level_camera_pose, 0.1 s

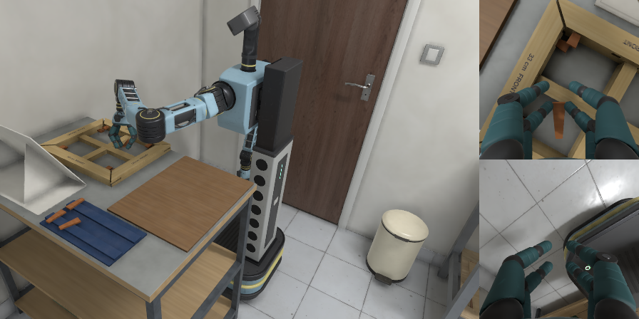R 125 1261 1701, 0 100 0, 44 0 -90, 20, tips 19 -18 131, 19 18 131, -19 18 131, -19 -18 131. L -406 717 1195, -1 94 -34, -100 1 3, 27, tips 19 22 131, 19 -22 131, -19 -17 133, -19 16 133. Base. Camera 1634, 4 53 85, 100 -8 0
R531815675500600500544500410020t500500500i500500500m500500500r500500500 L399679549499594466400501503027t500500500i500500500m500500500r500500500 B500500500

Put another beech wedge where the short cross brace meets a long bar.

L393682563487594468407500537027m500513497r500488497
